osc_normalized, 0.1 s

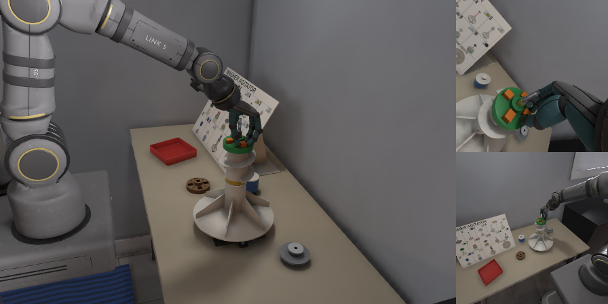R 488 51 275, 1 -1 -100, 100 9 1, 14, tips 13 27 105, 18 53 105, 4 53 105. Base. Camera 193 -678 657, 30 83 -47, 95 -31 5

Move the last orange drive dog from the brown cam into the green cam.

[0.002, -0.001, 0.050, 0.000, 0.000, 0.000, 0.43, 0.000, 0.000, 0.000, 0.000, 0.000, 0.000, 0.000, 0.000, 0.000, 0.000, 0.000, 0.000]
